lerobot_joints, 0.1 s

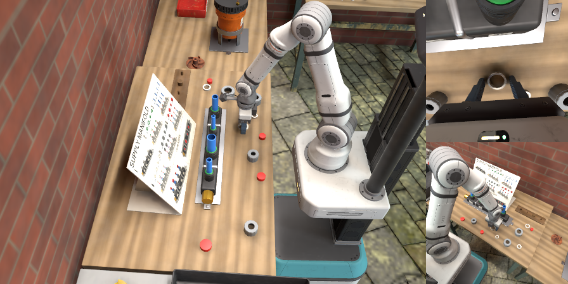R joints 28 19 138 0 23 -26, 366 -163 15, 0 0 -100, -5 -100 0, 55. Torso joints 429. Base. Camera 476 941 1276, 1 -63 -78, -100 -2 1
{"j1.pos": 28.1, "j2.pos": 19.3, "j3.pos": 137.9, "j4.pos": 0.4, "j5.pos": 22.8, "j6.pos": -25.9, "grip.pos": 50, "t1.pos": 429.4, "forward.pos": 0.0, "left.pos": 0.0, "turn_left.pos": 0.0}

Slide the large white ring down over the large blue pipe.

{"j1.pos": 28.1, "j2.pos": 19.3, "j3.pos": 137.9, "j4.pos": 0.4, "j5.pos": 22.7, "j6.pos": -25.8, "grip.pos": 34, "t1.pos": 429.4, "forward.pos": 0.2, "left.pos": 0.0, "turn_left.pos": 0.0}
